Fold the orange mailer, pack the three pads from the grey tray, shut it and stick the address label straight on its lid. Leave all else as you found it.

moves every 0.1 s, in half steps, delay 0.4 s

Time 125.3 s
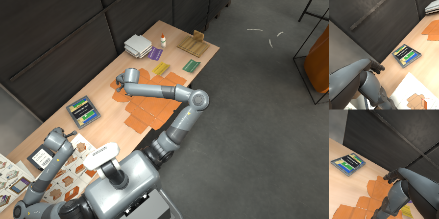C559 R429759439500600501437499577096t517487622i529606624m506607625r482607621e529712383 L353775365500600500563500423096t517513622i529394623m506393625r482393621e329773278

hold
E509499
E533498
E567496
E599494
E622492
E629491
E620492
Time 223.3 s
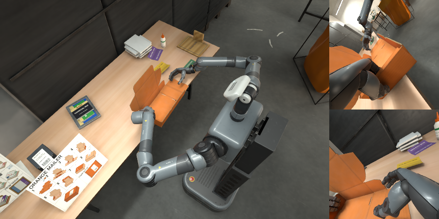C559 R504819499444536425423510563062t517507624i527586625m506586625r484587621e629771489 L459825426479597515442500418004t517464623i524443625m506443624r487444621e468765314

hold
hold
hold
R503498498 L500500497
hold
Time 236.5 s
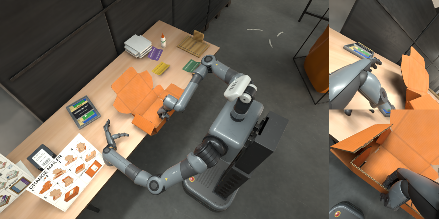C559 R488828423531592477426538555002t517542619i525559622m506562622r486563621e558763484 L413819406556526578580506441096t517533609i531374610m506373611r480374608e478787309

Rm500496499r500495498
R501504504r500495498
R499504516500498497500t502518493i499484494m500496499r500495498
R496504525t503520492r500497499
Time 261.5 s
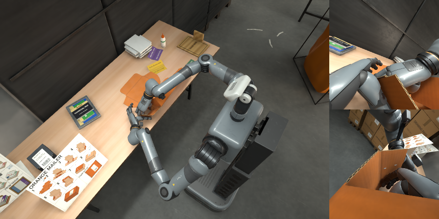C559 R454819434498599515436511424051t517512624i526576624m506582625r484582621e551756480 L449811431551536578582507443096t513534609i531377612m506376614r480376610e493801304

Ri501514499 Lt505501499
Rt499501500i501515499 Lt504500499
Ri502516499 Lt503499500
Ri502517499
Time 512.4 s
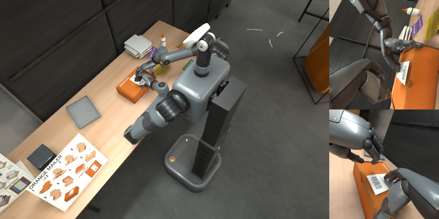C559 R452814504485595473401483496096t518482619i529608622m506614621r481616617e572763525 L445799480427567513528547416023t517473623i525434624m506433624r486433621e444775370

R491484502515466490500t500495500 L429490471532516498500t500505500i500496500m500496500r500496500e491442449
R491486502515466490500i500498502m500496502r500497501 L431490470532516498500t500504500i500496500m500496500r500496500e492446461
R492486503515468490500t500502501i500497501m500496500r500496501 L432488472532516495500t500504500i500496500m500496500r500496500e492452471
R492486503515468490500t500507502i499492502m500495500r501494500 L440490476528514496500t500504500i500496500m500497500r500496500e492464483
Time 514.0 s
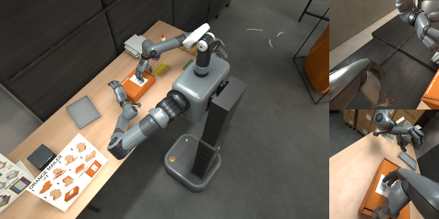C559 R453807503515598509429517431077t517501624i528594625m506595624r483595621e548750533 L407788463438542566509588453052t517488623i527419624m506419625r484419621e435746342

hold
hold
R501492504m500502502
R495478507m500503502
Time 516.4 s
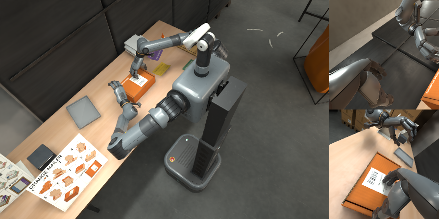C559 R443808511514599508429516431078t517500623i528594624m506596625r483594621e540749531 L407788463438542566509588453052t517488623i527419624m506419625r484419621e435746342

R522492518
R510496510
hold
hold
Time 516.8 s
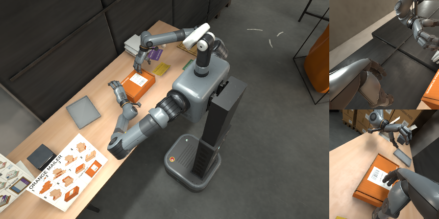C559 R451800517514599509429517431078t517500623i528594624m506595624r483594621e548745535 L407788463438542566509588453052t517488623i527419624m506419625r484419621e435746342

hold
R509484508
R518468516498502501500t500501500i500499500m500498500r500498500
R531456529495508507500
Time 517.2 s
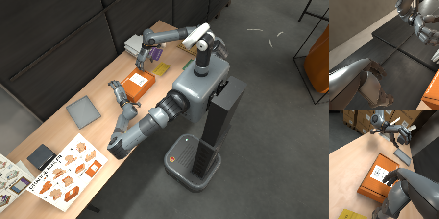C559 R454799519515599509429517431078t517500623i528594624m506595624r483594621e551744535 L407788463438542566509588453052t517488623i527419624m506419625r484419621e435746342

R540456538493514513500t500504500i500496500m500497500r500497500e567472511
R540462542492520519500m500499500r500497500 L503498500
R538474542489524521500t500509501i500494501m500497500r500496500
R534482540487524523500t500503500i500497500m500496500
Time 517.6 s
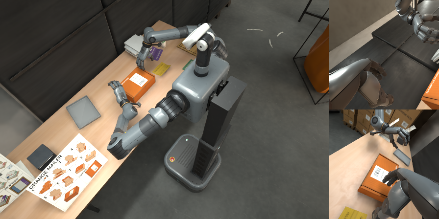C559 R456795521514599508429516432078t517500623i528593624m506594624r483594621e553742536 L407788463438542566509588453052t517488623i527419624m506419625r484419621e435746342

R528486536487524523500t500507500i500495500m500497500r500496500
R525488532489522521500t500499500i500499500m500498500r500498500
R523490526491518517500t500503500i500497500m500498500r500498500
R514494515495510509500t500499500i500501500m500497500
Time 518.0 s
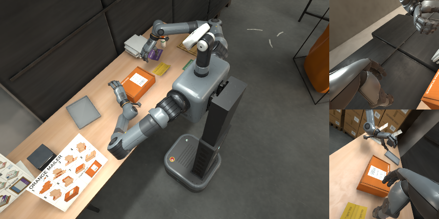C559 R464787529502600501419502442070t517504624i527589625m506592624r484590621e569737537 L407788463438542566509588453052t517488623i527419624m506419625r484419621e435746342

Rm500498500
Ri500501500
hold
hold
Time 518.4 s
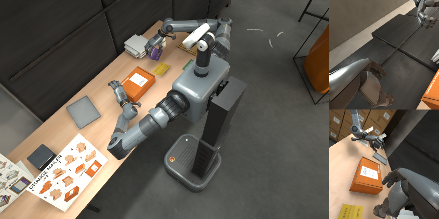C559 R469784536485599494412484456063t517508624i527586625m506588624r484587621e583734535 L407788463438542566509588453052t517488623i527419624m506419625r484419621e435746342

hold
hold
R502500499
hold
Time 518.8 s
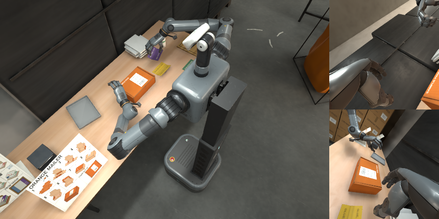C559 R469784537484599493411483457062t517508624i527586625m506587624r484587621e584734535 L407788463438542566509588453052t517488623i527419624m506419625r484419621e435746342

hold
hold
hold
hold
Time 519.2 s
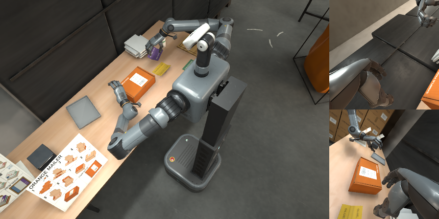C559 R469784536484599493411483457062t517508624i527586625m506587624r484587621e584734535 L407788463438542566509588453052t517488623i527419624m506419625r484419621e435746342

hold
hold
hold
hold
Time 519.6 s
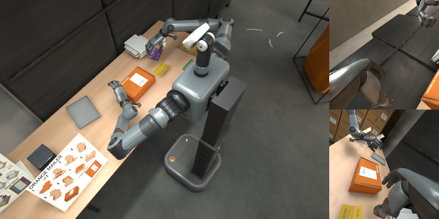C559 R469784536484599493411483457062t517508624i527586625m506587624r484587621e584734534 L407788463438542566509588453052t517488623i527419624m506419625r484419621e435746342

hold
hold
hold
hold
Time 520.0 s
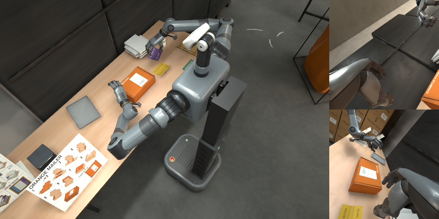C559 R469784536484599493411483457062t517508624i527586625m506587624r484587621e584734534 L407788463438542566509588453052t517488623i527419624m506419625r484419621e435746342

done
